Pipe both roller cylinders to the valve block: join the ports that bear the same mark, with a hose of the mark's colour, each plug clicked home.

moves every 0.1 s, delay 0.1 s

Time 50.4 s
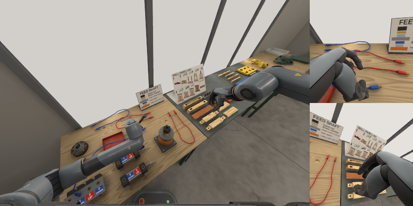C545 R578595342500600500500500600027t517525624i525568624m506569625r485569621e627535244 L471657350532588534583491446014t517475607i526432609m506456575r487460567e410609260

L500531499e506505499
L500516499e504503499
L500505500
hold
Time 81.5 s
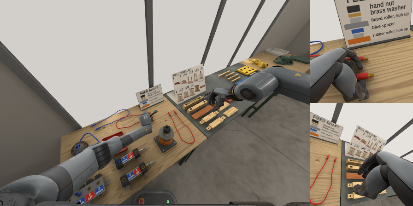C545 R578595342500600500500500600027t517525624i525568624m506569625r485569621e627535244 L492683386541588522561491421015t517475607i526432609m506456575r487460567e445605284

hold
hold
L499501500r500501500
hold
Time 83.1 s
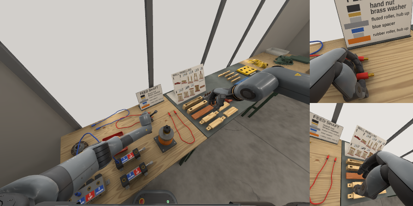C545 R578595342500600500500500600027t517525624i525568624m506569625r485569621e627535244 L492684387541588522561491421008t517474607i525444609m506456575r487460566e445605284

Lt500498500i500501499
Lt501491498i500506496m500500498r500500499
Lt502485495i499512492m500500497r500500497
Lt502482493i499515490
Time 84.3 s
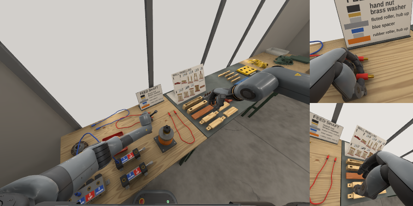C545 R578595342500600500500500600027t517525624i525568624m506569625r485569621e627535244 L492683386541588522561491421002t515470608i524447609m506456567r487459560e445605284

L494452497
L489440494t505482492m500499498r500499498e462496496
L482436491500501500500e458493495
L474440487499503501500e457491492
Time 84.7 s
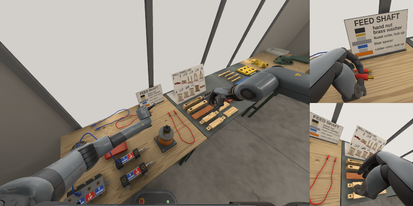C545 R578595342500600500500500600027t517525624i525568624m506569625r485569621e627535244 L489660385542588523561492421002t514470608i524448609m506455565r486458557e432605282

L465447483498507503500e454487490
L459453480498511506500e450481488
L453458477498514507500
L449463475497515508500
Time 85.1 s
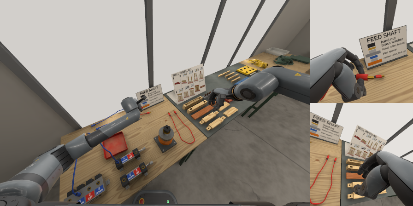C545 R578595342500600500500500600027t517525624i525568624m506569625r485569621e627535244 L473638377538591517552494415002t514470608i524448609m506455564r486457556e412599278

L447468474498516509500
L446472473498516509500
L445475472499517509500e455456467
L444478472500518510500e459448464
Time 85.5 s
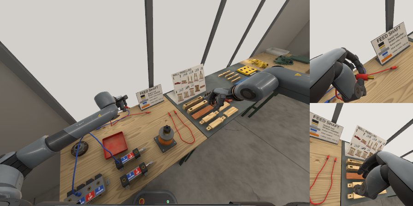C545 R578595342500600500500500600027t517525624i525568624m506569625r485569621e627535244 L449625365529595507532497405002t514470608i524448609m506455564r486457556e391587267

L443480471500519511500
L444482470501519511500
L449485472502518510500
L455488475502517509500
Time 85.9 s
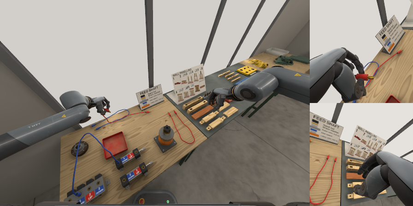C545 R578595342500600500500500600027t517525624i525568624m506569625r485569621e628535244 L425617353514599503504502400002t514470608i524448609m506455564r486457556e375562250

L459490477503515508500
L468492480503514507500e521404498
L475494482503514507500e528421507
L473493483503512506500
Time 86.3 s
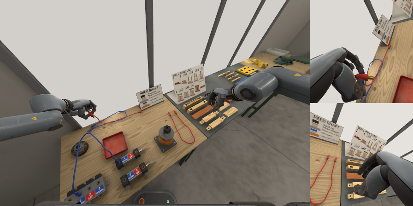C545 R578595342500600500500500600027t517525624i525568624m506569625r485569621e628535244 L408613344503600505480506402002t514470608i524448609m506455564r486457556e377526242

L469493479504514507500
L463492473507519508500
L461493468509523509500
L464495465510524510500
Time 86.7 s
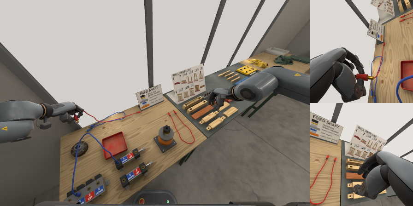C545 R578595342500600500500500600027t517525624i525568624m506569625r485569621e627535244 L394609334494599515455510411002t514470608i524448609m506455564r486457556e385509238

L469497465511525509500
L474498467512526508500
L479500467512525507500
L484501467513525505500
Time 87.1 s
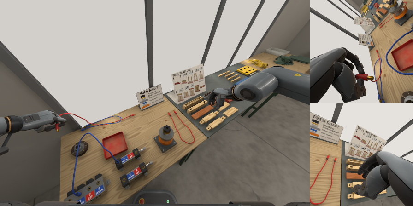C545 R578595342500600500500500600027t517525624i525568624m506569625r485569621e627535244 L381608320490593535424516437002t514470608i524448609m506455564r486457556e388505231

L487502466514526504500
L492504465514526503500
L497505464514525502500e495506506
L501507464514525500500e493509508
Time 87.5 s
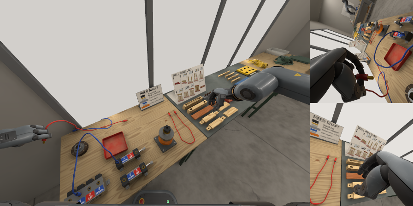C545 R578595342500600500500500600027t517525624i525568624m506569625r485569621e628535244 L377608305503583555405520474002t514470608i524448609m506455564r486457556e388506230

L505508464514526498500
L508510462514526497500
L511512461514526496500
L514515460513526494500
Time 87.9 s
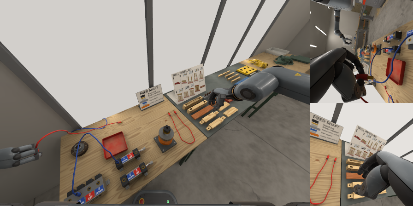C545 R578595342500600500500500600027t517525624i525568624m506569625r485569621e627535244 L380610289528569566404524516002t514470608i524448609m506455564r486457556e385510232

L517518459513526493500
L520522459512526492500
L521528459511526491500
L521535460510526490500
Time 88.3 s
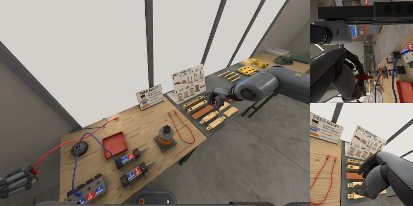C545 R578595342500600500500500600027t517525624i525568624m506569625r485569621e627535244 L388618271560552561421527555002t514470608i524448609m506455564r486457556e379520234

L520543463508523491500
L517554471505516493500
L512557480503510496500
L507548490
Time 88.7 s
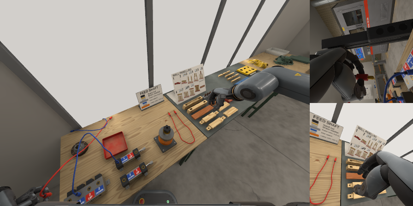C545 R578595342500600500500500600027t517525624i525568624m506569625r485569621e627535244 L396637256581537545444528578002t514470608i524448609m506455564r486457556e373540237

L503533497
L502516500
L501504500
hold
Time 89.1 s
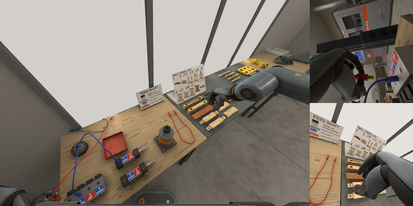C545 R578595342500600500500500600027t517525624i525568624m506569625r485569621e628535244 L398649254582537544446528579002t514470608i524448609m506455564r486457556e373554238

hold
hold
hold
hold
hold
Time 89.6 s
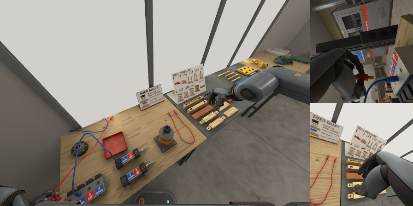C545 R578595342500600500500500600027t517525624i525568624m506569625r485569621e628535244 L398649254582537544445528579002t514470608i524448609m506455564r486457556e373554238

hold
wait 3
L500502500497500500500
L501505500494501500500
L503510500491501500500
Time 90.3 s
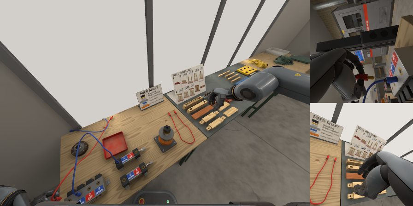C545 R578595342500600500500500600027t517525624i525568624m506569625r485569621e627535244 L397650254582539542445530578002t514470608i524448609m506455564r486457556e373555238

L503514500489501500500
L503518501491500500500
L502520500493500500500
L502517499
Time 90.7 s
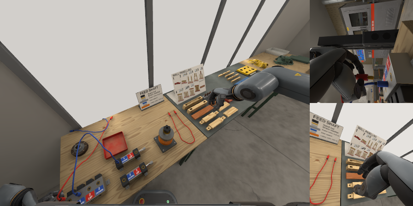C545 R578595342500600500500500600027t517525624i525568624m506569625r485569621e627535244 L399657254582544536446541574002t514470608i524448609m506455564r486457556e374561239

L501511500
L500506500
L500502500500500501500
hold
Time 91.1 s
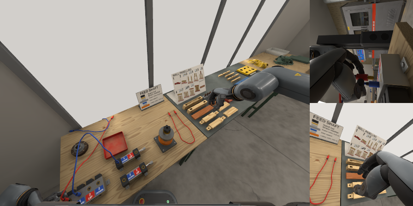C545 R578595342500600500500500600027t517525624i525568624m506569625r485569621e627535244 L399661254582545535446542573002t514470608i524448609m506455564r486457556e375567240

hold
hold
hold
L500500499
L500502498t506483492i499516489
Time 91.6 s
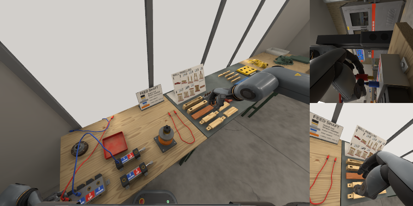C545 R578595342500600500500500600027t517525624i525568624m506569625r485569621e627535244 L399661254582545535446542573002t514470608i524448609m506455564r486457556e375567240

L500504498t506484493i499516490
L500505500
L500505500i499515490
L500505500
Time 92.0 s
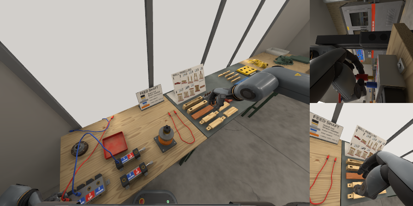C545 R578595342500600500500500600027t517525624i525568624m506569625r485569621e627535244 L399663254582545535446542573002t515470608i524448610m506455564r486457556e375568240

L500505500
L500504500
L499504500
L499503500
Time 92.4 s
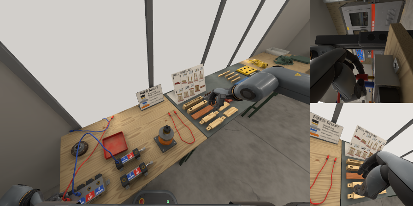C545 R578595342500600500500500600027t517525624i525568624m506569625r485569621e627535244 L399665254582545535446542573002t515470608i524448610m506455564r486457556e376571240

L498502500
L497501500
L497501499
hold
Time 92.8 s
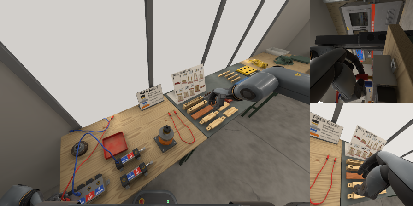C545 R578595342500600500500500600027t517525624i525568624m506569625r485569621e627535244 L398665254582545535446542573002t515470608i524448610m506455564r486457556e376572240

L499502500
L498503500
L497503500
L497503500
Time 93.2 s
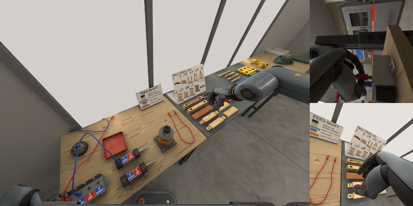C545 R578595342500600500500500600027t517525624i525568624m506569625r485569621e627535244 L397666254582545535446542573002t515470608i524447610m506455564r486457556e376573240

L498504500
L498504500
L499503500
hold
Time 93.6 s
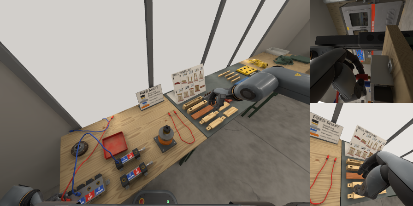C545 R578595342500600500500500600027t517525624i525568624m506569625r485569621e627535244 L397667254582545535446542573002t515470608i524447610m506455564r486457556e377574240

hold
hold
Lt504485494i499513491m500501500r500500501
L498501500t504492496i500504495m500501504r500501504
Lt503499499i501493499m500499507r500502508
